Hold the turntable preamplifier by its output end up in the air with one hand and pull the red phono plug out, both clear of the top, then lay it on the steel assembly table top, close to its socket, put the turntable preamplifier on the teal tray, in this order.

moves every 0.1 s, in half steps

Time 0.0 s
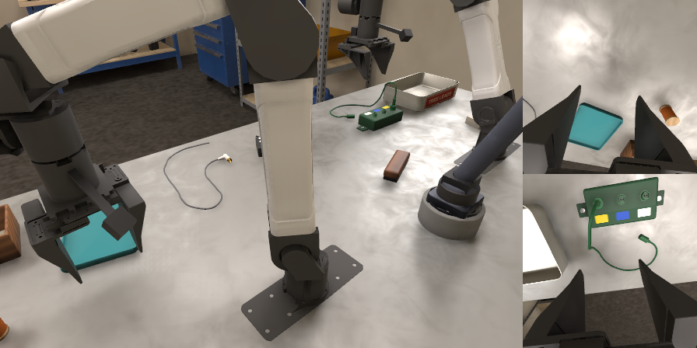C533 R578581493500600498421499439075 L448584327501600499421500438075

R500500500500500500494
R491500496498500504500 L503500508500504500500
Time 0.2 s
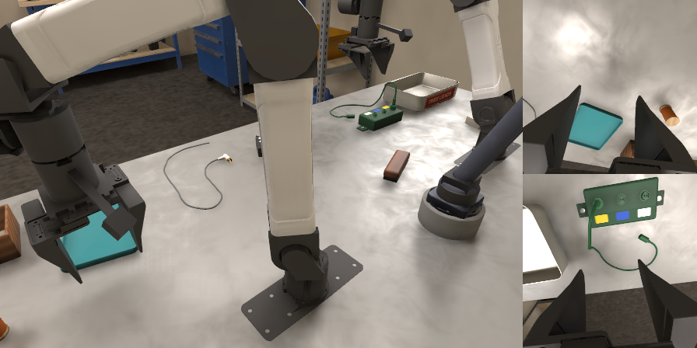C533 R578581493500600498421499439069 L448584327501600499421500438075

R478498490495500507489 L507500518503510499500
R452496479489498515500 L515500540505520498500
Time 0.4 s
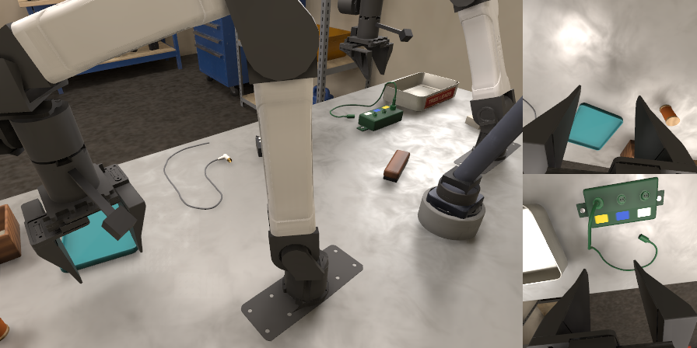C533 R578581492500600498421498439062 L448584328501600499421501439075

R422494468482498525494 L528502567508534497500
R394492458477496533500 L540500589511548496500
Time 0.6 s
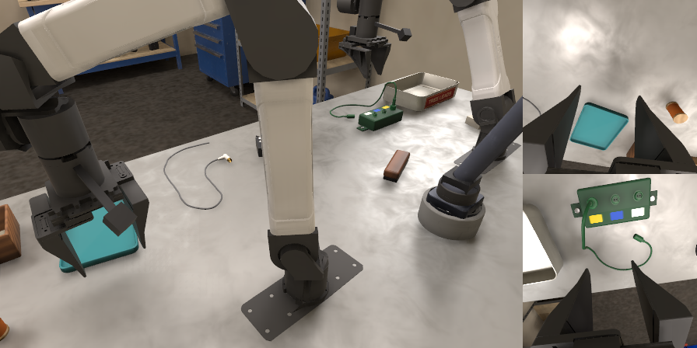C533 R575580491496600496421494439056 L448584331502600500417502444075

R375492447472494538494 L548498604513556495500
R366492442469494541500 L552496610513560495500
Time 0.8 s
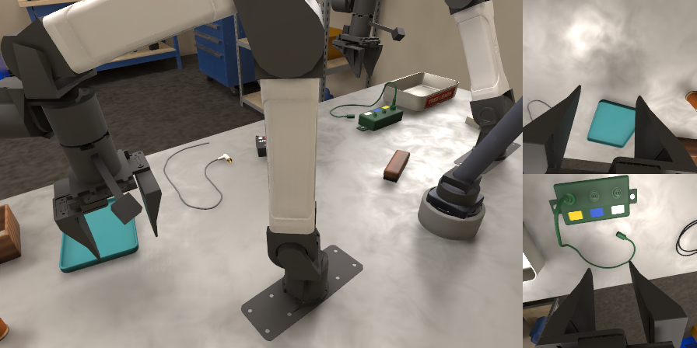C533 R567580489488599492423486437050 L451584338503600501411503455075

R365492439466496542494 L556496612514562493500
R365490439466496544500 L558498613515562491500
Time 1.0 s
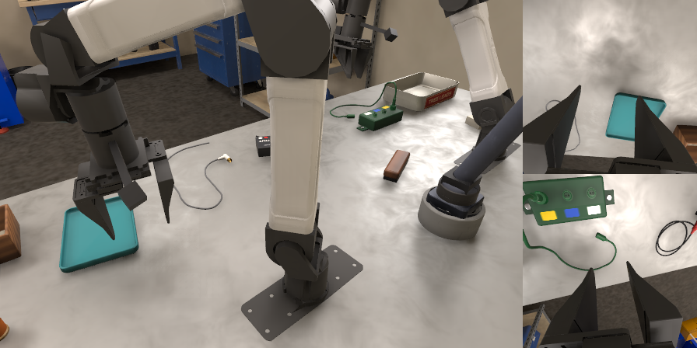C533 R560580485480597486426476437044 L454584346504600503405505468075

R363488440465498546494 L559498611515562491500
R360486441465498546500 L557498610516562489500
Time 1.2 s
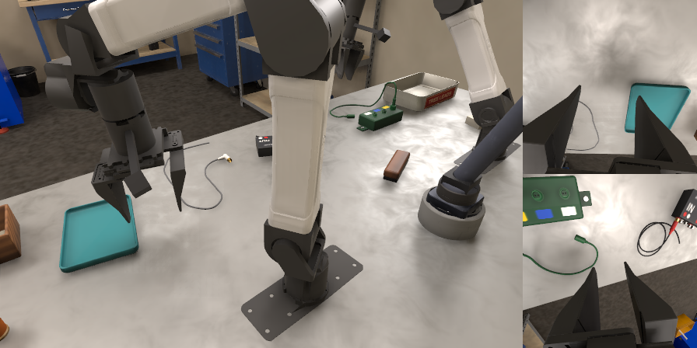C533 R552579482473594479429466438038 L457584353506600505402507482075

R357486442466496548500 L558498608516560489500
R355484441466496548500 L558500608516560489500
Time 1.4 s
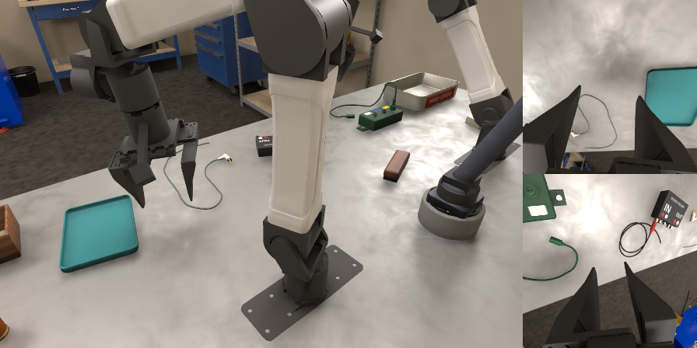C533 R544578478465590473433456440038 L460584361509599507400509496075

R354482440466496548500 L557500610515560491500
R357480442467496547500 L554500611515562491500
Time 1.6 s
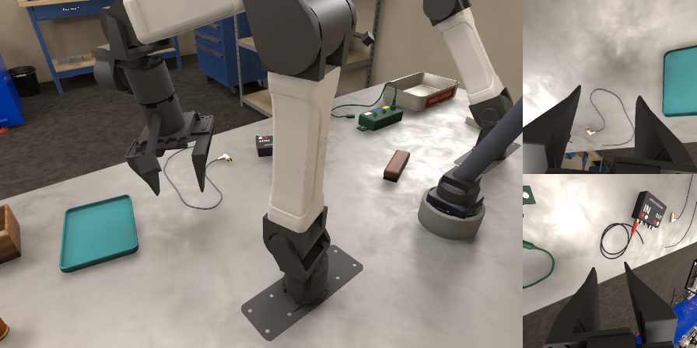C533 R536578475457584467438446442038 L464584367511599508401511509075

R365478445467496545497 L552498610515562491500
R383480453472496540500 L547498612515562491500
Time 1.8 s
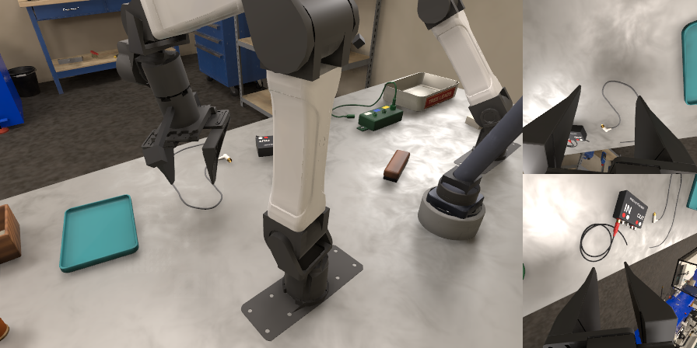C533 R528577472451578462444438445035 L468584374514599509403512523075

R404482465477498532500 L542496614515562491500
R430486476481498524500 L541496616515562491500
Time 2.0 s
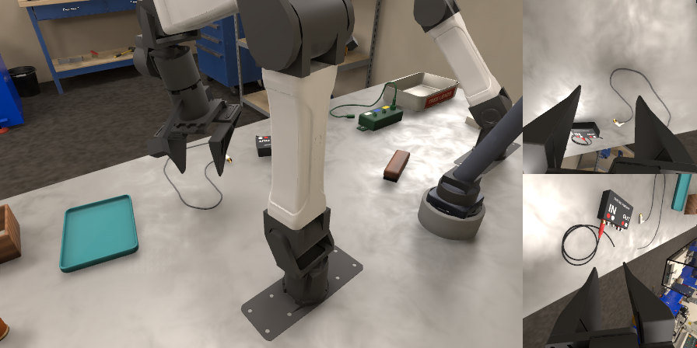C533 R523576469446573458448432448035 L471584381517598509408512536075

L543498617515562491500
R466492492491500511500 L545498618515562491500
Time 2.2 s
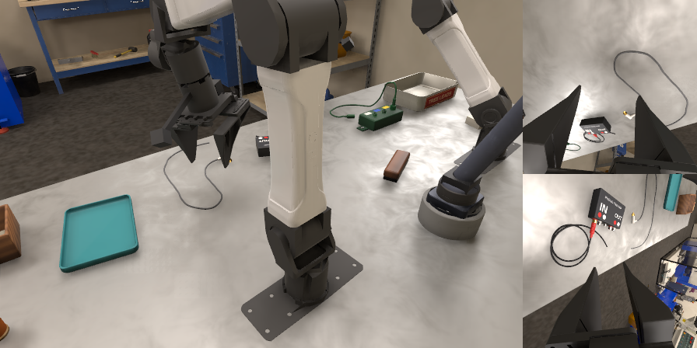C533 R520575468444570457451429449035 L473584389519598510414512549075

L547498617515562491500
L547498617515564491500
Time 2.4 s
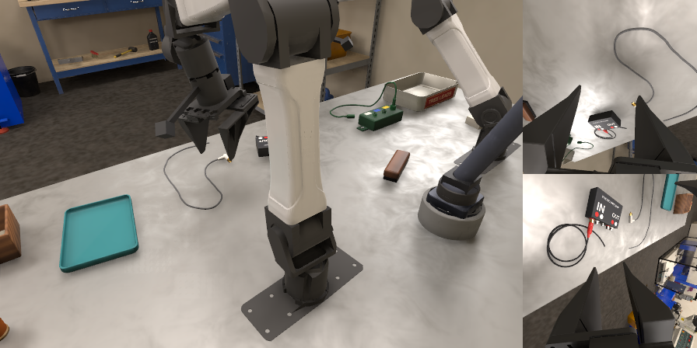C533 R519575468443569456451428450035 L476584396522597510421512560075

L547498617516564489500
R485500495 L548498615514564489500
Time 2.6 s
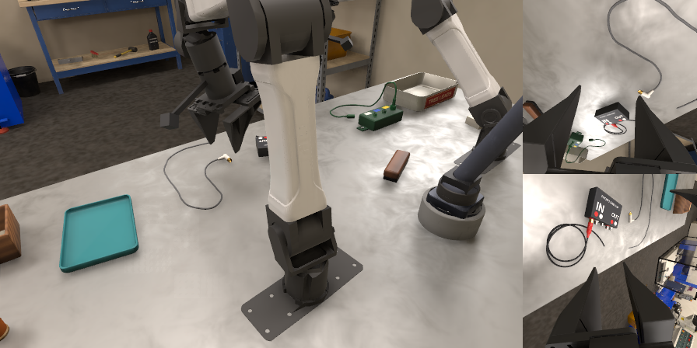C533 R519575468443569456451428450035 L479584404524597510430510571075

L549500613513564490500
L550502611511566490500
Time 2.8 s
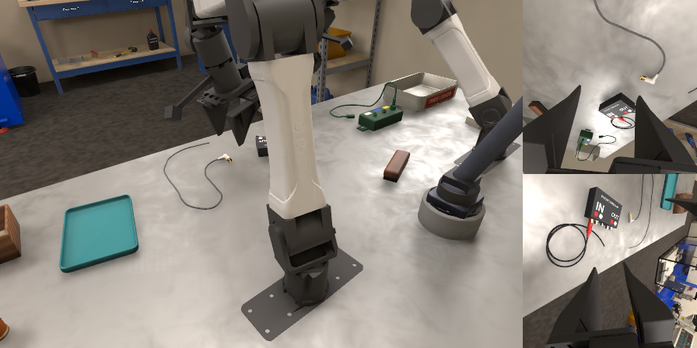C533 R519575468443569456451428450035 L482583411527596509440509580075

L552506610511566490500
L552512610511566490500
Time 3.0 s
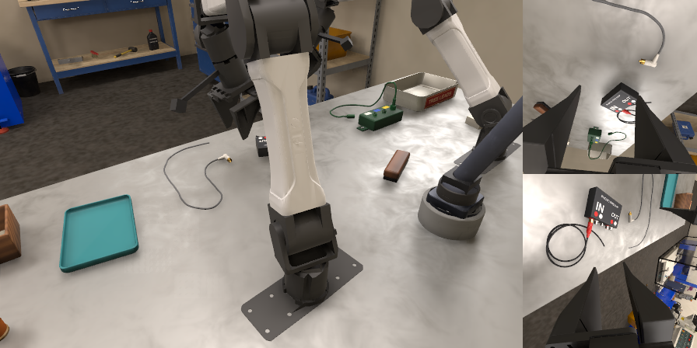C533 R519575468443569456451428450035 L485583419529595508452507587075

L551522608511566490500
L551530603511564490500
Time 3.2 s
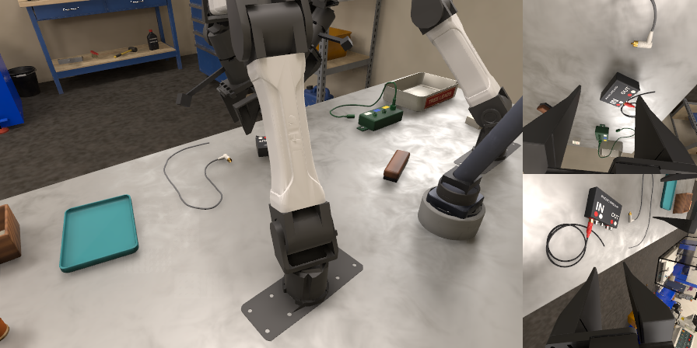C533 R519575468443569456451428450035 L487584426531595506464505593075

L549534593509560489500
L545534576508552491500
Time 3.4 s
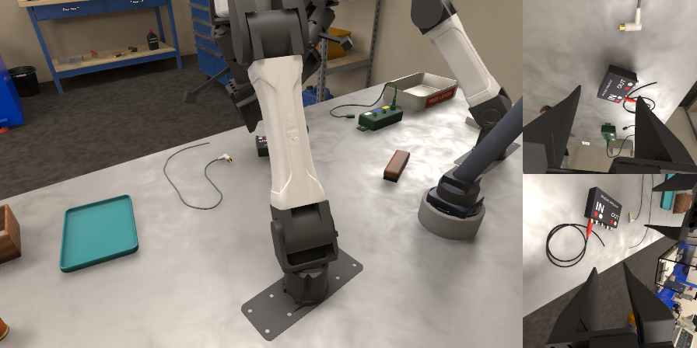C533 R519575468443569456451428450035 L490587433533594505476504597075

L536528557506542492500
L528520536
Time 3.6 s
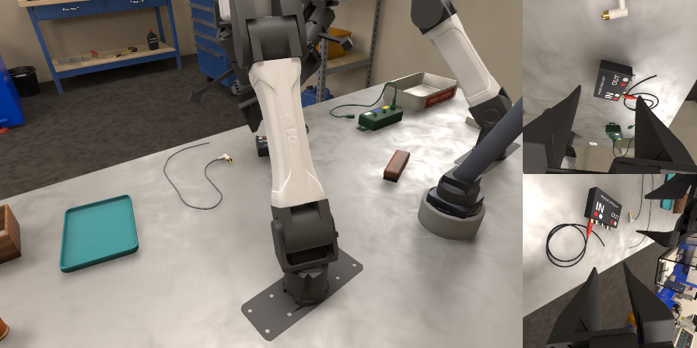C533 R519575468443569456451428450035 L492589437534594503485502599075

L519512521502520495500
L514508513
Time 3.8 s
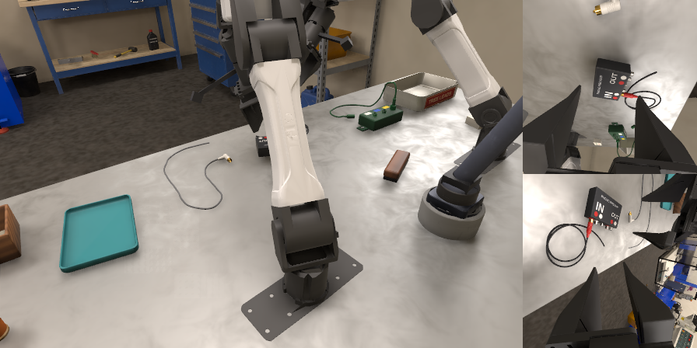C533 R519575468443569456451428450035 L493589438535594502489502599075

hold
hold
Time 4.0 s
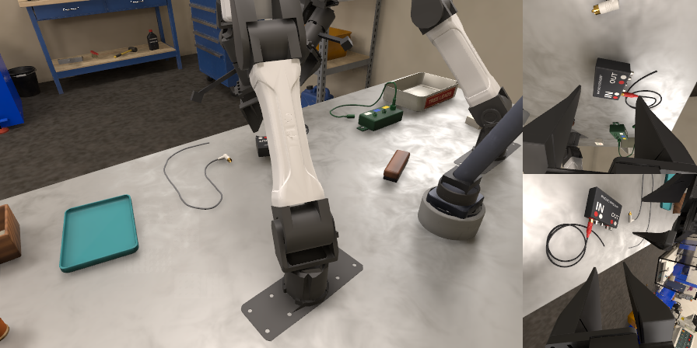C533 R519575468443569456451428450035 L493589438535594502490502599075

L508512508500502500500
L503522508502496505500
L503536508503494508500
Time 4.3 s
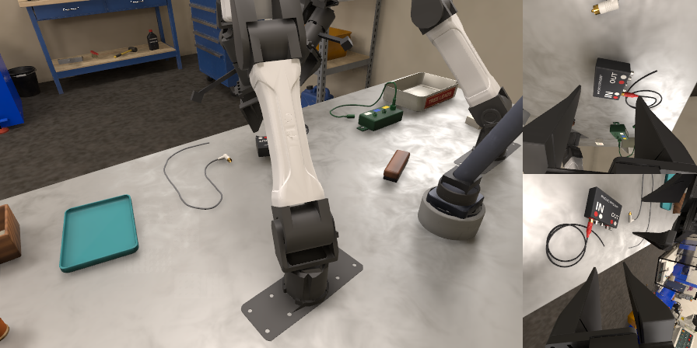C533 R519575468443569456451428450035 L493589438535594502490501599075

L506552507502492510500
L507560505500492511500
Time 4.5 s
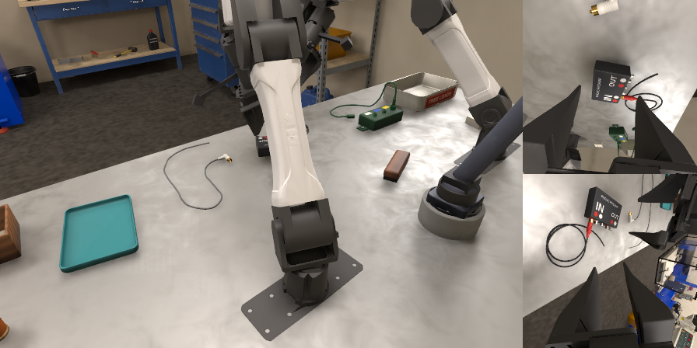C533 R519575468443569456451428450035 L494593438534594502489502599075

L505552509502494510500
L501538513
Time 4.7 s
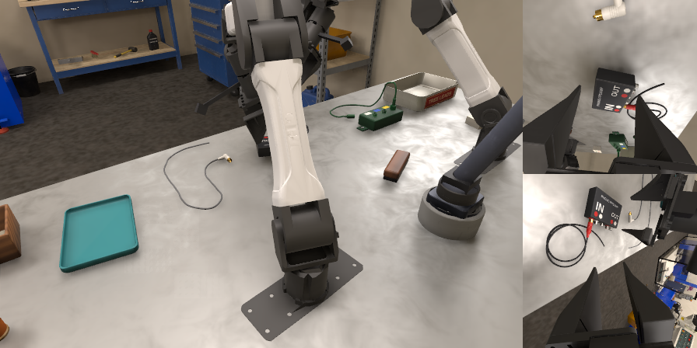C533 R519575468443569456451428450035 L494597437533594501487504599075

L499524513
hold
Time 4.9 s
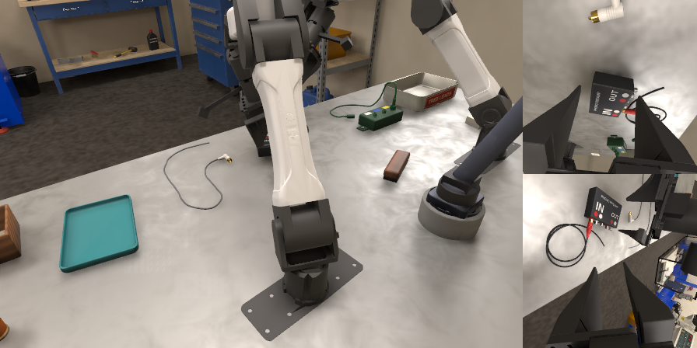C533 R519575468443569456451428450035 L494599438532595502487503599075

L499506506503498503500
hold
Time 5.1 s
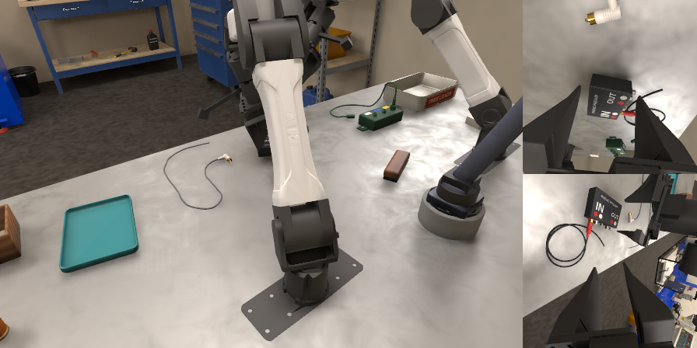C533 R519575468443569456451428450035 L494600439531595503486502599075

hold
L508508501500500500500
L519520502500500496500
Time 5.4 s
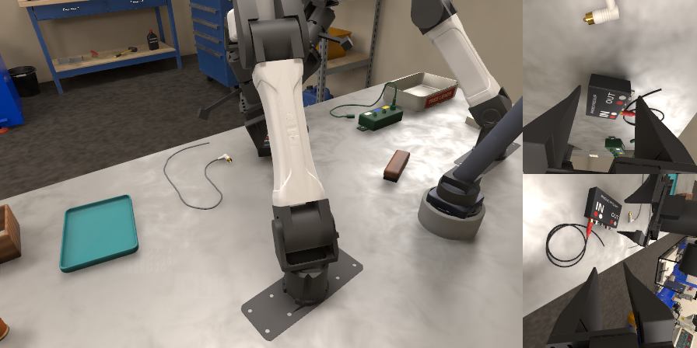C533 R519575468443569456451428450035 L494600439531595503486501599075

L527530503499500493500
L530540500
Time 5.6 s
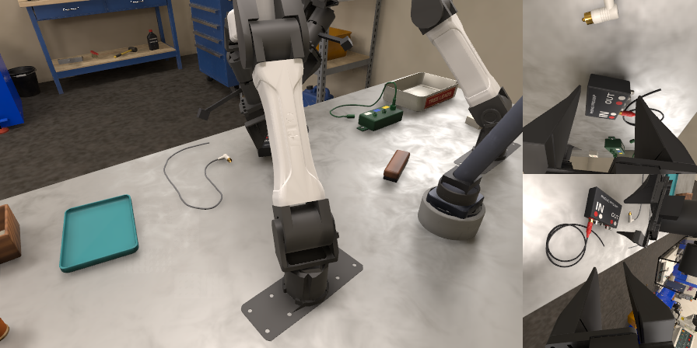C533 R519575468443569456451428450035 L494601439531595504486501599075

L530540500497500492500
hold
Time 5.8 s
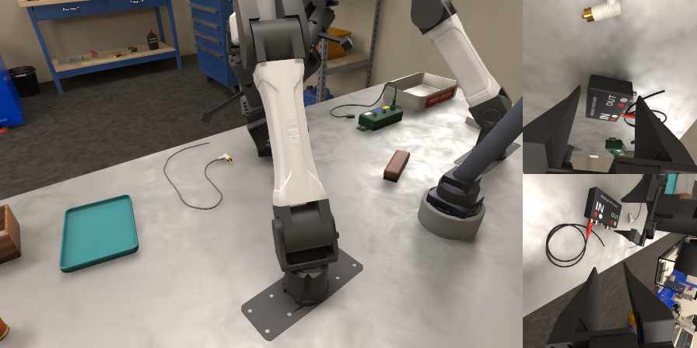C533 R519575468443569456451428450035 L496602439532595503486501599075

hold
L513522501498500495500
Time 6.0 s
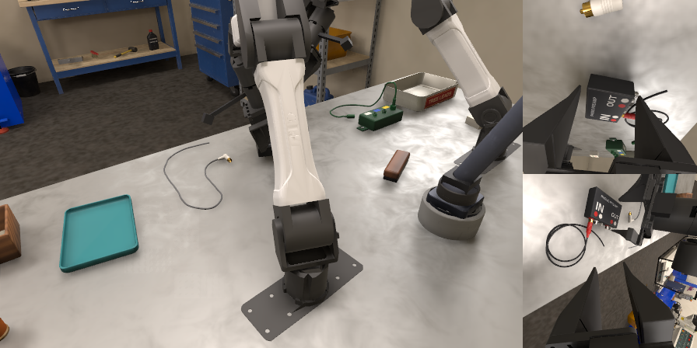C533 R519575468443569456451428450035 L497603439533594504487501599075

hold
L512522497495500496460
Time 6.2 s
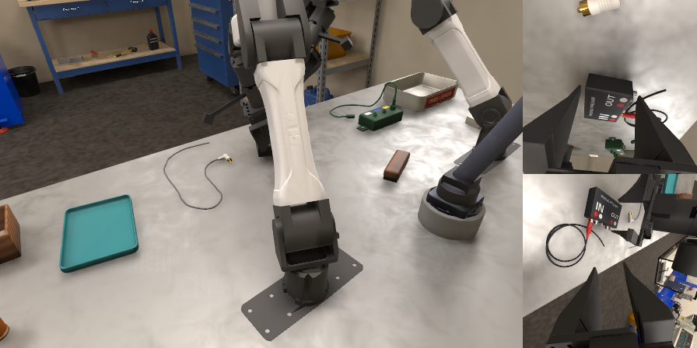C533 R519575468443569456451428450035 L497603440533594504486500599075

L511522494495500496460
L511522494495500496460
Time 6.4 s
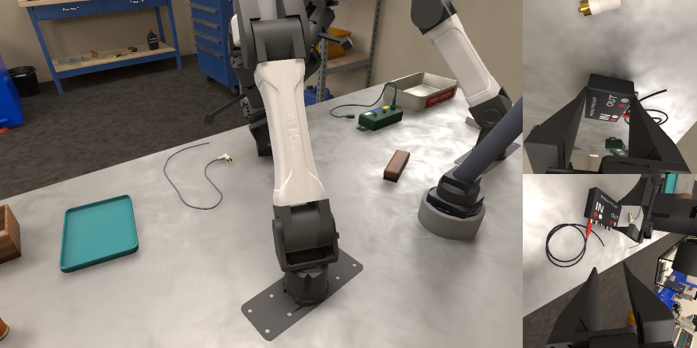C533 R519575468443569456451428450035 L497603440533594504486501599060

L511520496495500496490
L511520496495500496490
L512512497497498497490
L513500495
L515478496498494499500
L516450494502490501500
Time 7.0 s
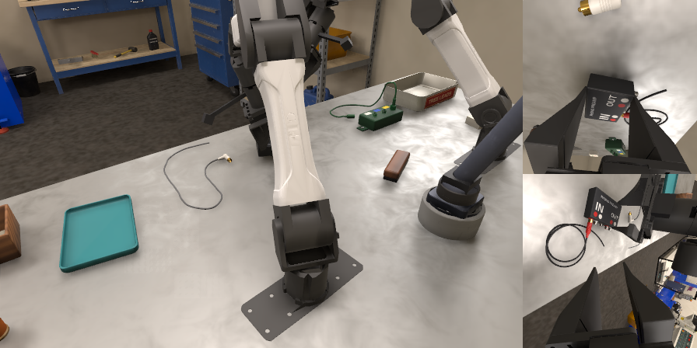C533 R519575468443569456451428450035 L497603440533594504486501599059

L519420491503484503500
L521392492507480505500
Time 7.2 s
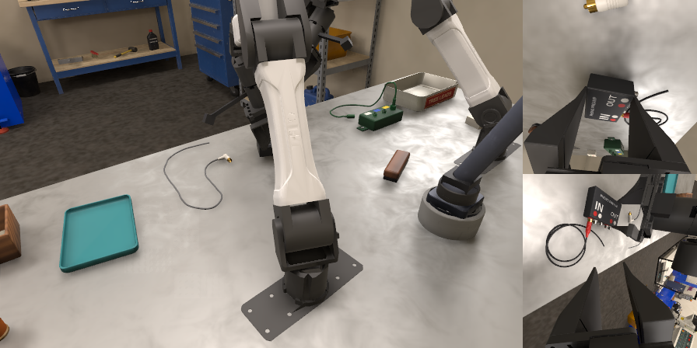C533 R519575468443569456451428450035 L498602439533594503483503599059

L525370493509472508500
L526358496515462511500
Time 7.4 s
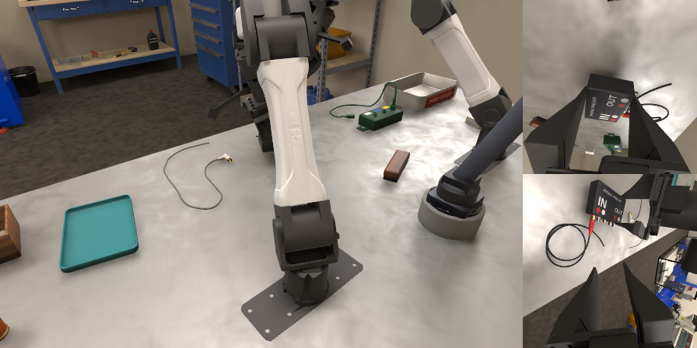C533 R519575468443569456451428450035 L499597438532595504479503598059

L530370496517454512500
L534396487515446511500
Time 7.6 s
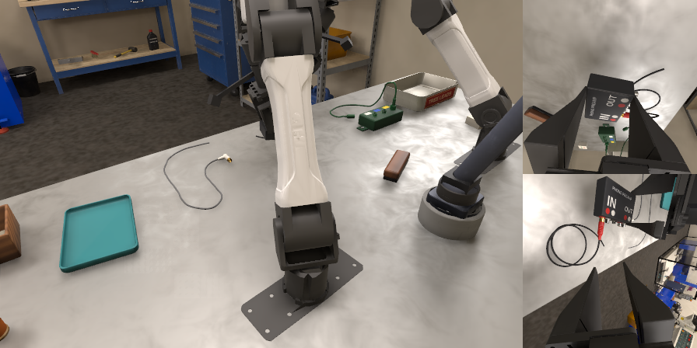C533 R519575468443569456451428450035 L501589438529595510471498596059

L537422481511440509500
L535444480509436508500
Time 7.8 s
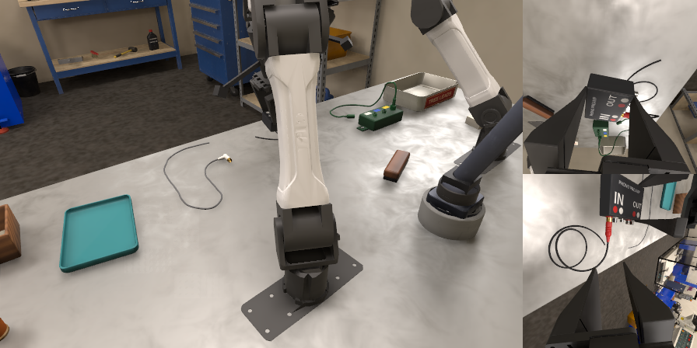C533 R519575468443569456451428450035 L504584436526595515461496592059

R488502488497496503500 L536460478509434508500
R488502477497492503500 L533464484509434508500
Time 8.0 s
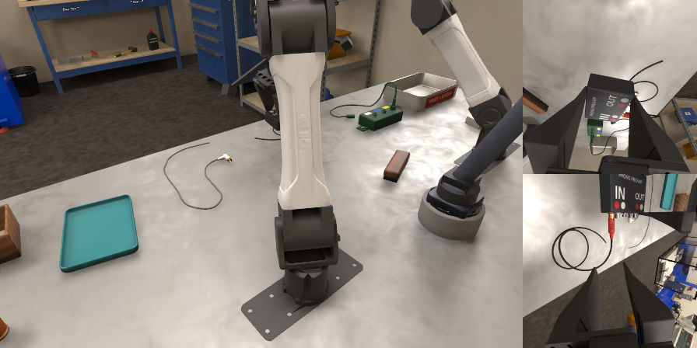C533 R519574468443569456451428450035 L506583434522596517450496587059

R490502458496486500500 L531464489513436510500
R490504439496478498500 L527460494514442508500
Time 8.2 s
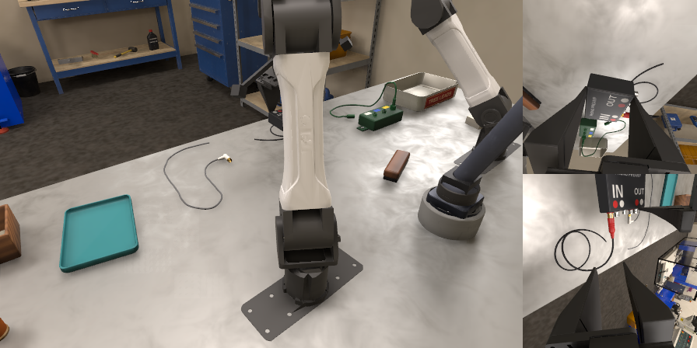C533 R519574467443569455452428449035 L508582432518597519440495580059

R494504430496476498500 L521460496516450507500
R497504433495476498500 L515462500515460506500
